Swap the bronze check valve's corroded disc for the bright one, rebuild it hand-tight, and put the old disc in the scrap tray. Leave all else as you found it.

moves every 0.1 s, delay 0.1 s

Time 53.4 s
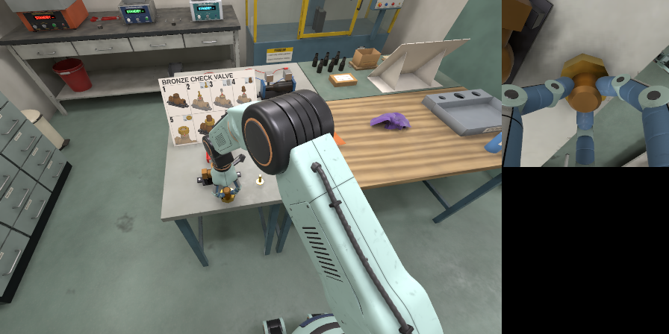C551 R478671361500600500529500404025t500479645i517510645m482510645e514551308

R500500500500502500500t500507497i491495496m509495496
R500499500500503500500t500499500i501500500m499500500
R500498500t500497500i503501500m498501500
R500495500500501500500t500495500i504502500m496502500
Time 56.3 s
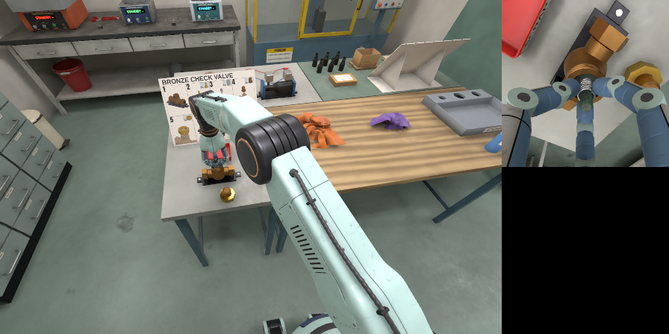C551 R467655385500600500524500403015t500485647i514508647m487507647e511566315

Rt500507496i491495495m509495495
hold
hold
R500490500500499500500
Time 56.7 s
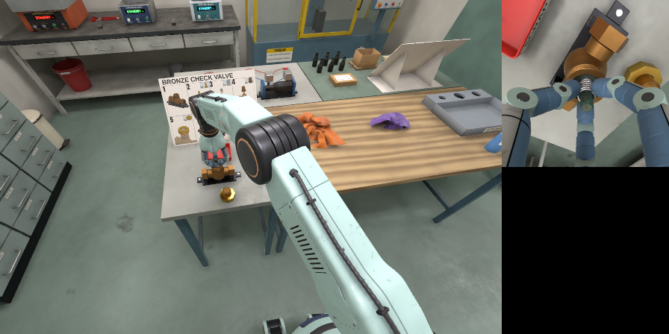C551 R467655385500600500524500403014t500486646i514508646m487507646e511566315

R500480500500498500500
R500472500500497500500
R498472497499497500500
R494479486500497500500
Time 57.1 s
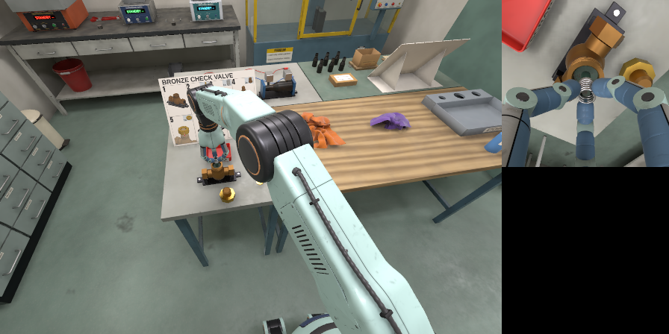C551 R467648385500600500526500404014t500486646i514508646m487507646e511563313

R489491473500497500500
R484505462500497500500
R482517458499497500500
R484530462499497500500
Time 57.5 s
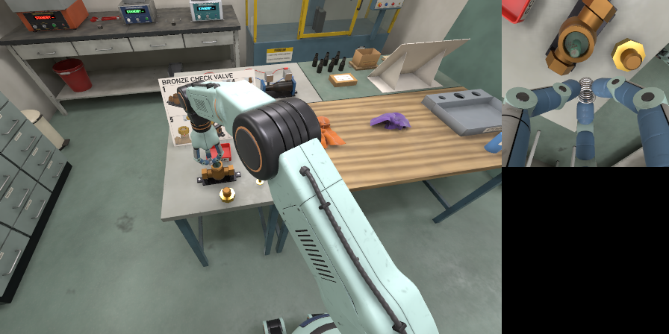C551 R462643374500600500531500405014t500486646i514508646m487507646e510553307

R487540469500497500500t500508497i490494495m510494495
R492546480500497500500t500507497i491495495m509495495
R496547489500497500500t500508497i490494495m510494495
R498539496500497500500t500507497i491495496m509495496
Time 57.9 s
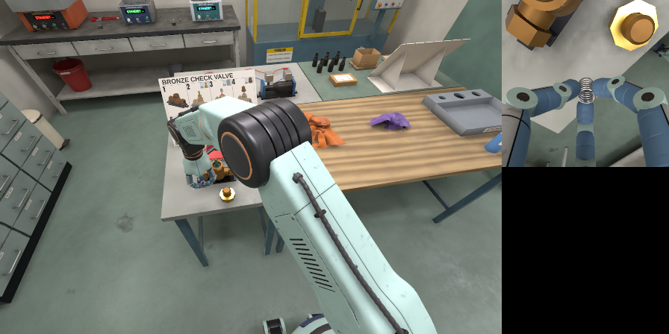C551 R457662360501600500536500407014t500486646i514508646m487507646e505556305

R500529499500497501500t500508496i490494495m510495495
R501520500500497501500t500507496i491495495m509495495
R500514500500497500500t500507497
hold
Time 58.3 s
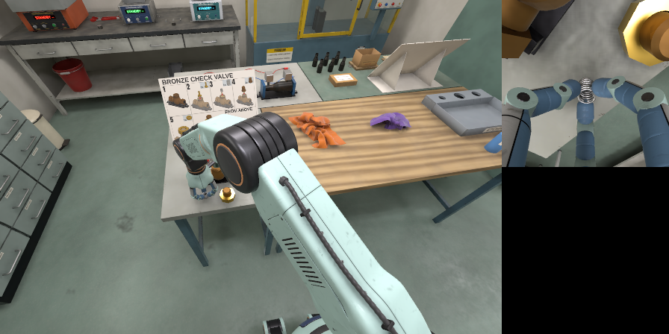C551 R457674359500600500539500408014t500486646i514508646m487507646e503561307

hold
hold
hold
R500500500500501500500t500504498i496497498m505498498
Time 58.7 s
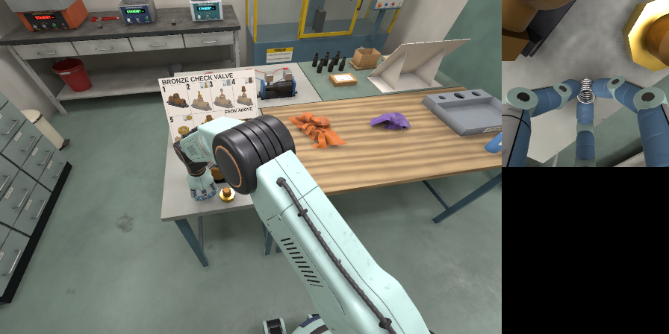C551 R456675360500600500541500409014t500486646i514508646m487507646e503562307

R500500500500502500500t500500499i499500500m501500500
R500500500500502500500t500498500i502501500m498501500
R500499500500503500500t500496500i503502500m496502500
R500496500500503500500t500491500i507504499m492504499
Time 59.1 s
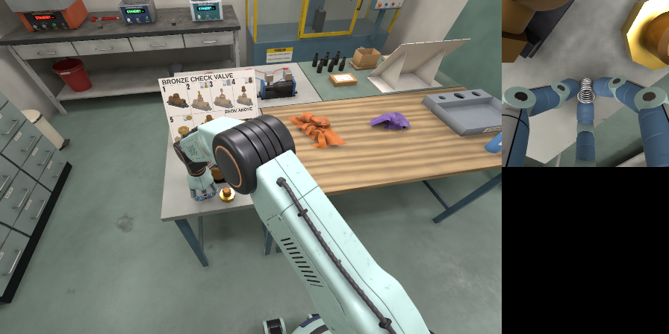C551 R456675360500600500538500408017t500484646i516509646m486508647e503562307

R500491500500502500500i507504500m493504500
R500481500500502500500i504502500
R501470501500503500500
R502461505500503500500
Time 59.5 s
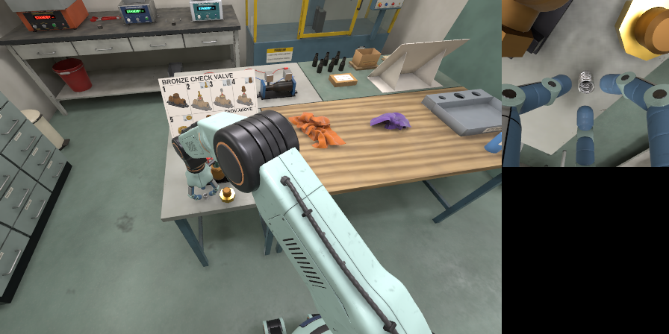C551 R456669360500600500535500406033t500476646i522512646m479512646e504559306

R504455510500503500500
R507456518
R510461525500502500500
R514471533499503500500
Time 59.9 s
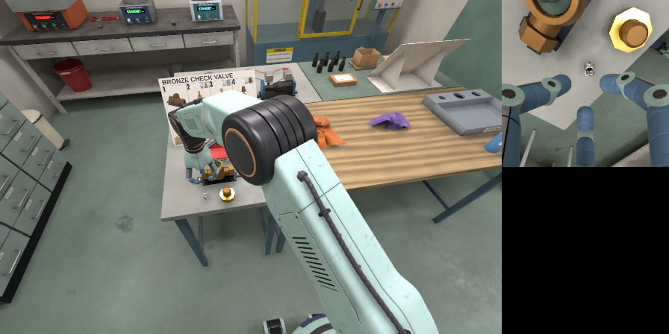C551 R459648367500600501530501405033t500476646i522512646m479512646e509551305

R516480538499503500500
R516492537500503500500
R513501531
R508508520500502499500
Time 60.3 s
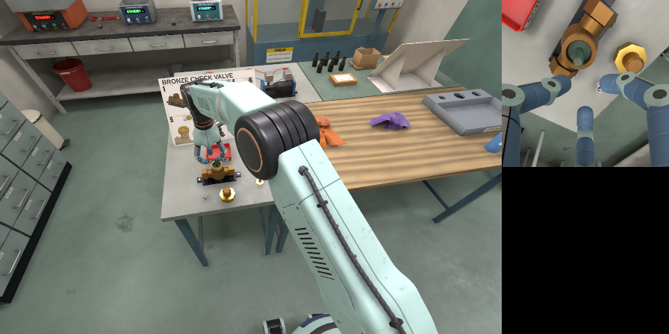C551 R465643381500600500527500404033t500476646i522512646m479512646e511557310

R504510509500503499500
R501507503501502500500
hold
hold
